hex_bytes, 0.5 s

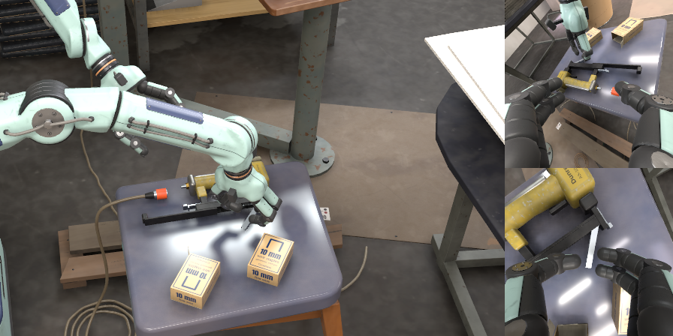R 40 1334 1290, 14 96 23, 91 -3 -40, 23, tips 0 -24 159, 15 22 160, -15 22 161. L -163 1223 1430, 66 58 -48, -73 34 -60, 91, tips 0 58 177, 15 -56 178, -15 -56 178. Camera 1852, 3 68 73, 100 -4 0

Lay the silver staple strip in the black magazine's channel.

84F7C07497F2A86A2997080072D8A68008C889D8008D589D80080080080080080067E800800800800800800800800800
